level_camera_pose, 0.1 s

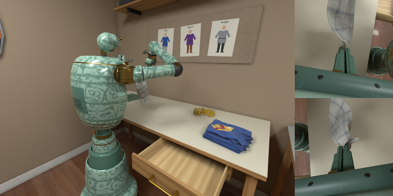R 7 126 1215, -22 91 36, 49 -22 85, 1. L -141 195 1312, 51 80 -31, -62 9 -78, 2. Base. Camera 1320, 0 29 96, 100 1 0
R502531554478591536549478585001 L465549578551580469438509422002 B500500500

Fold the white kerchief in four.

R497538553482593531556484581000 L460548581543587475438508422000
